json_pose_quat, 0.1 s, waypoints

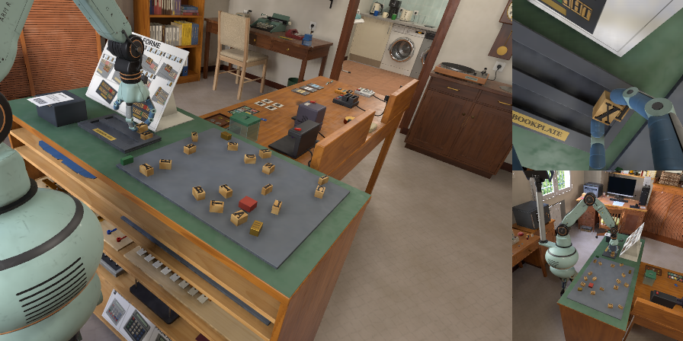R 123 -492 914, 1 -13 -99, -100 2 -1, 93, tips 0 -111 126, 23 13 147, -23 13 147. Base. Camera -731 181 1412, 42 -75 -51, -81 -56 14
{"arm": {"position": [0.123, -0.492, 0.914], "rotation": [0.042, 0.697, -0.714, 0.049], "gripper": 0.093, "thumb": [0.000, -0.111, 0.126], "index": [0.023, 0.013, 0.147], "middle": [-0.023, 0.013, 0.147]}, "base": [0.000, 0.000, 0.000]}

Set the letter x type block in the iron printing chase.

{"arm": {"position": [0.123, -0.493, 0.906], "rotation": [0.048, 0.700, -0.711, 0.048], "gripper": 0.078, "thumb": [0.000, -0.110, 0.127], "index": [0.015, 0.012, 0.145], "middle": [-0.015, 0.013, 0.145]}, "base": [-0.001, 0.000, 0.000]}
